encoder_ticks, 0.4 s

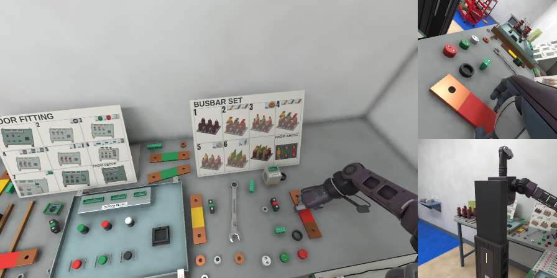R joints 24 61 -53 58 117 -68 -118, 350 -383 19, 0 0 -100, 0 100 0, 32, tips 13 9 91, 13 70 92, 5 36 62, -8 34 56, -18 33 50. Torso joints 807. Base. Head -9 49. Camera 128 -16 706, 65 -10 -75, -15 -99 0
2325,2737,1448,2713,3381,1270,706,32,13,9,91,13,70,92,5,36,62,-8,34,56,-18,33,50,807,0,0,2048,1950,2603

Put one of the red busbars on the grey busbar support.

2334,2684,1449,2623,3369,1260,659,32,13,9,91,13,70,92,5,36,62,-8,34,56,-18,33,50,807,0,0,2048,1950,2603
